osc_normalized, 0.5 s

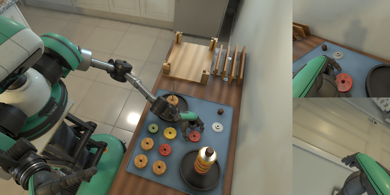R 505 -250 460, 93 32 17, 34 -93 -11, 96, tips 15 -12 123, 21 106 124, 4 106 125, -13 107 122, -28 104 102. L 668 157 29, 43 -37 -82, -65 -76 0, 42, tips 15 -7 125, 15 -85 125, 6 -44 74, -10 -40 66, -21 -39 60. Base. Camera 641 -253 855, -24 53 -82, 94 34 -6

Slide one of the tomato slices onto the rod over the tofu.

[0.000, 0.000, 0.000, 0.000, 0.000, 0.000, -1.00, 0.000, 0.000, 0.000, 0.000, 0.000, 0.000, 0.000, 0.000, 0.000, 0.000, 0.000, 0.000, 0.000, 0.000, 0.000, 0.001, 0.002, -0.039, 0.000, 0.000, 0.000, 0.24, 0.000, -0.024, 0.000, -0.001, 0.030, 0.001, 0.000, 0.000, 0.000, 0.000, 0.000, 0.000, 0.000, 0.000, 0.000, 0.000, 0.000, 0.000]
